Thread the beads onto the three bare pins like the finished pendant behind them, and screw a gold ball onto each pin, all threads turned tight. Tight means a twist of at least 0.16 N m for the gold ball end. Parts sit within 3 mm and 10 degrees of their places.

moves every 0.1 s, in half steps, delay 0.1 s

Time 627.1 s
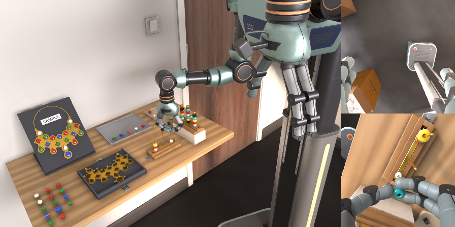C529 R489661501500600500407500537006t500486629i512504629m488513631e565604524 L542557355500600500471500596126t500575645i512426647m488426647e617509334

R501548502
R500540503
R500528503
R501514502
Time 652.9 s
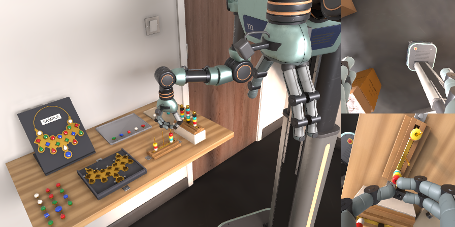C529 R488657501500600500410500544005t500487630i512506630m488512631e564604524 L542557355500600500471500596126t500575645i512426647m488426647e617509334

Rm500496497
hold
hold
R504502502
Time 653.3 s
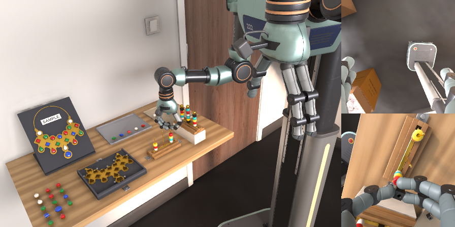C529 R488657501500600500410500544005t500488629i512506630m488512631e564604524 L542557356500600500471500596126t500575645i512426647m488426647e617509334

R504506502
R502512503
R501514502
R501516502
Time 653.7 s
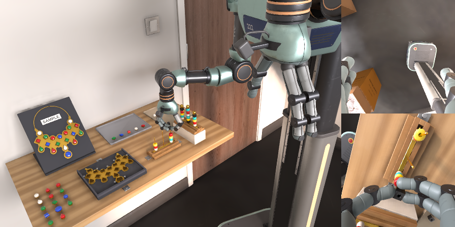C529 R489659501500600500410500544005t500488629i512506630m488512630e565604524 L542557355500600500471500596126t500575645i512426647m488426647e617509334

R501516502
R501514502
R502512503
hold
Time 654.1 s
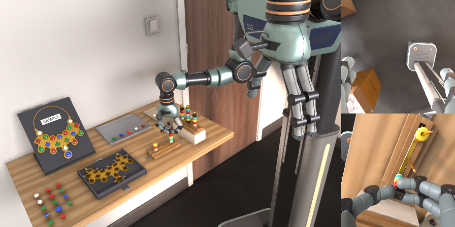C529 R489662501500600500410500544005t500488629i512506630m488512630e565604524 L542557355500600500471500596126t500575645i512426647m488426647e617509334

R500502503
hold
hold
Rt500501500m500497499
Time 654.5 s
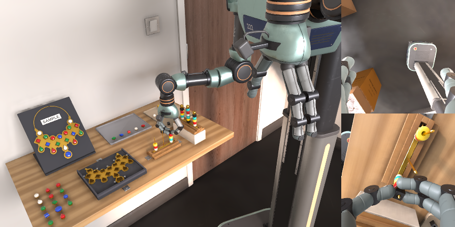C529 R489663501500600500410500544005t500488629i512506630m488512630e565604524 L542557355500600500471500596126t500575645i512426647m488426647e617509334

R501496502m500499500
R502494503t500499500i500501500m500501500
R502492503501502502500t500498500i500503500m500502500
R501478502500506500500t500496499i500504500m500504499
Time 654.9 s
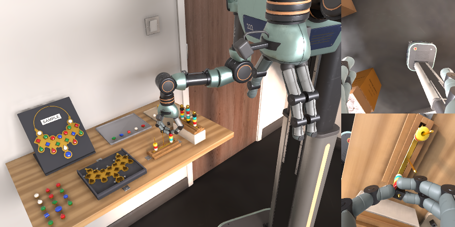C529 R489663501500600500410500544006t500487630i512507630m488513631e565604524 L542557355500600500471500596126t500575645i512426647m488426647e617509334

R496462505500514500500t500496500i500505500m500504500
R474466528500542500500i500507500m500502500
R451486548500570500500t500499500i500506501
R437506562500586500500
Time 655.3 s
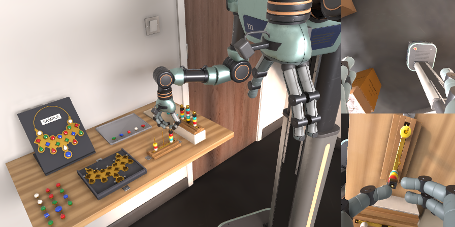C529 R485657504500600500422500562015t500483630i512513630m488516631e562604526 L542557355500600500471500596126t500575645i512426647m488426647e617509334

R439522568500590500500
R456530574500590500500
R476532580498588501500
R499532584500588503500
